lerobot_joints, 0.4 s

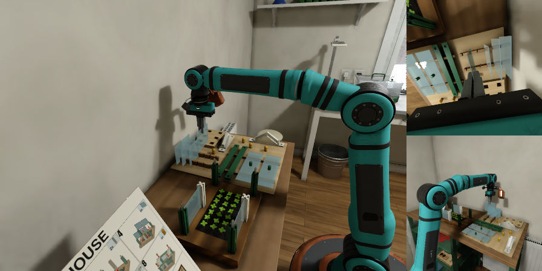R joints 10 9 82 0 90 85, 736 -117 182, -2 0 -100, 100 -8 -2, 2. Camera 424 697 620, 31 -83 -47, -94 -33 -4
{"j1.pos": 9.8, "j2.pos": 8.9, "j3.pos": 81.8, "j4.pos": 0.0, "j5.pos": 90.4, "j6.pos": 84.7, "grip.pos": 2}

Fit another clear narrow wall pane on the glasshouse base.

{"j1.pos": 5.8, "j2.pos": -0.3, "j3.pos": 88.0, "j4.pos": 0.1, "j5.pos": 93.2, "j6.pos": 88.9, "grip.pos": 0}
